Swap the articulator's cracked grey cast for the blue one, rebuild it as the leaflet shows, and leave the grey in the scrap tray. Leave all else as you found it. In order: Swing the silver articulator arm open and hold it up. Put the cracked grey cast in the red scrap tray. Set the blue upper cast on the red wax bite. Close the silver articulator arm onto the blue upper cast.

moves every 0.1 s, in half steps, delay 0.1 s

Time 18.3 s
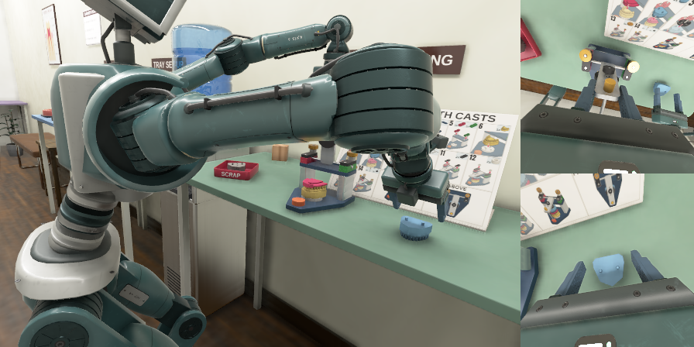C516 R590562410545577546571500430082e528501323 L549520464499600500575501434041e480481488

R503524505
R505546507e511506516
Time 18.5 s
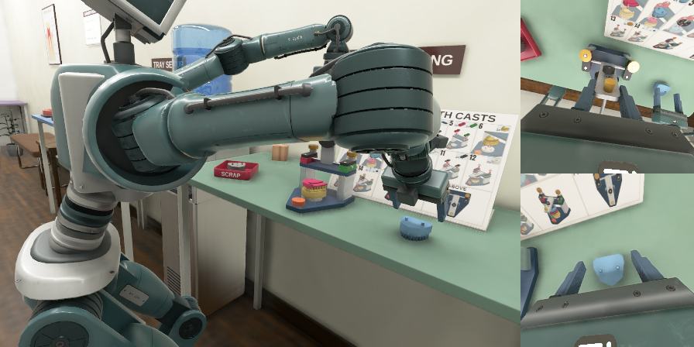C516 R590562410545577546571500430082e528501323 L549520464499600500575501434041e480481488

R505550507
R503536505
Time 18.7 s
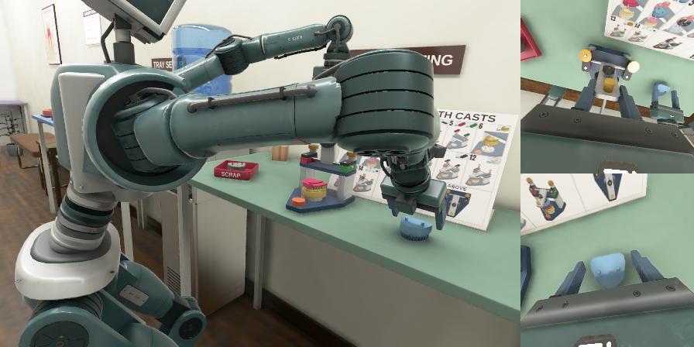C516 R591569411545577545571500430082e530502325 L549520464499600500575501434041e480481488

R502520502
hold
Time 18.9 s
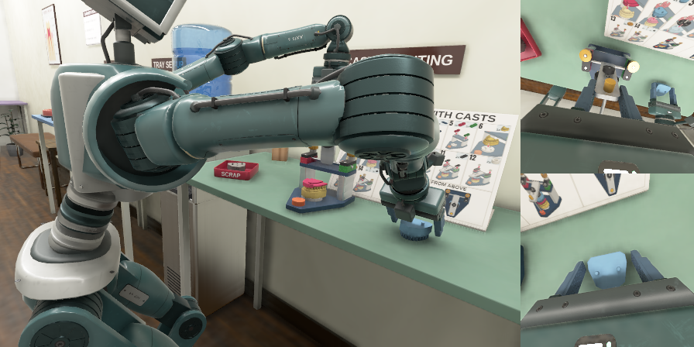C516 R591571412545577546571500430082e530503326 L549520464499600500575501434041e480481488

hold
hold
R500500500500500500476
